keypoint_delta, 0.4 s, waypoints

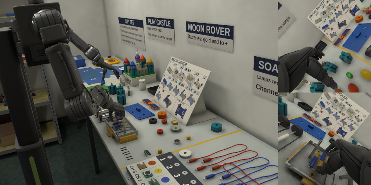R -165 589 1228, -6 98 16, 92 0 38, 30, tips 12 9 105, 12 67 105, 5 38 53, -9 35 47, -18 35 43. L -230 489 1613, 0 100 -1, -98 0 -21, 81, tips 13 10 103, 18 -89 104, 3 -90 105, -11 -90 102, -24 -88 86. Base. Camera 1451, -3 35 94, 100 9 0

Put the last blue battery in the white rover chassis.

R500510500515500505486500492t501513499i501487498m500500500r500499501l501499501 L500500500 B500500500
